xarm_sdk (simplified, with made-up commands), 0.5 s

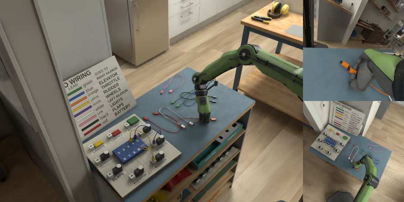R 347 -522 875, -7 5 -100, 33 94 2, 4, tips 17 33 106, 18 60 108, 6 44 74, -10 40 66. Base. Camera 917 398 1941, -22 -72 -66, -95 32 -4
arm.set_servo_cartesian([346.6, -522.2, 875.4, 178.6, -4.9, 160.6])
arm.set_gripper_position(33)
arm.move_thumb(17.3, 33.3, 106.0)
arm.move_index(18.0, 60.5, 107.9)
arm.move_middle(6.3, 43.7, 74.3)
arm.move_ring(-10.0, 40.2, 65.9)
base.move(0.0, 0.0, 0.0)

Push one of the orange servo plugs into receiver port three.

arm.set_servo_cartesian([346.4, -521.8, 886.4, 176.6, -6.3, 161.3])
arm.set_gripper_position(17)
arm.move_thumb(17.3, 31.3, 106.0)
arm.move_index(18.5, 51.7, 107.8)
arm.move_middle(6.2, 43.8, 74.6)
arm.move_ring(-10.0, 40.5, 65.9)
